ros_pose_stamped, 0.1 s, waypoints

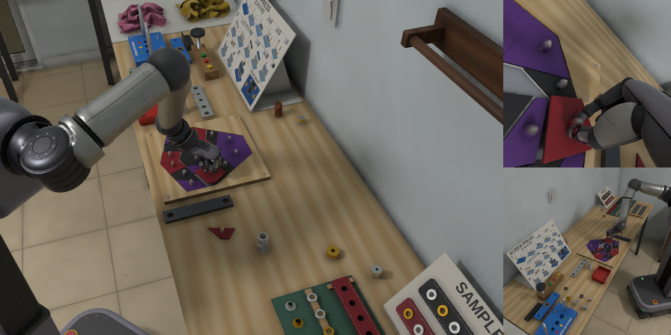R 494 -183 33, 0 0 -100, 48 -88 0, 2, tips 12 28 105, 13 49 106, 5 37 58, -8 35 52. Base. Camera -319 -830 1002, 62 39 -68, 52 -85 -1
pose: {position: {x: 0.4944, y: -0.1831, z: 0.0331}, orientation: {x: 0.969, y: 0.245, z: 0.001, w: 0.002}}
gripper: {position: 0.0022}
thumb: {thumb_x: 0.0124, thumb_y: 0.0281, thumb_z: 0.1050}
index: {index_x: 0.0135, index_y: 0.0488, index_z: 0.1064}
middle: {middle_x: 0.0053, middle_y: 0.0369, middle_z: 0.0582}
ring: {ring_x: -0.0083, ring_y: 0.0347, ring_z: 0.0519}
base: {forward: 0.0000, left: 0.0000, turn_left: 0.000}

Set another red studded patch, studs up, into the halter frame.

pose: {position: {x: 0.4927, y: -0.1842, z: 0.0291}, orientation: {x: 0.975, y: 0.223, z: 0.002, w: 0.006}}
gripper: {position: 0.0003}
thumb: {thumb_x: 0.0132, thumb_y: 0.0336, thumb_z: 0.1034}
index: {index_x: 0.0142, index_y: 0.0430, index_z: 0.1045}
middle: {middle_x: 0.0053, middle_y: 0.0369, middle_z: 0.0580}
ring: {ring_x: -0.0082, ring_y: 0.0347, ring_z: 0.0516}
base: {forward: 0.0002, left: -0.0002, turn_left: 0.000}
